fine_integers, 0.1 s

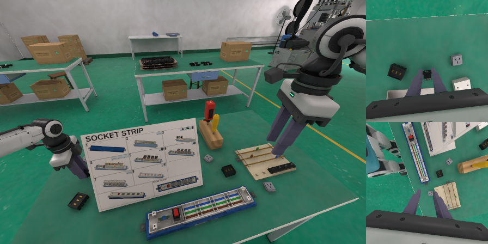R 350 -341 1103, 0 0 -100, 90 -43 0, 42. L 587 329 845, 1 0 -100, 99 10 1, 29. Base. Camera 154 -21 1388, 77 -19 -61, -24 -97 0
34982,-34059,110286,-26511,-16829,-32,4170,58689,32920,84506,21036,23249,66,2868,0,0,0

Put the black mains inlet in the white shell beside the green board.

34960,-34064,110296,-26512,-16830,-37,4170,57794,33038,88106,21061,23261,54,27,-1,6,5
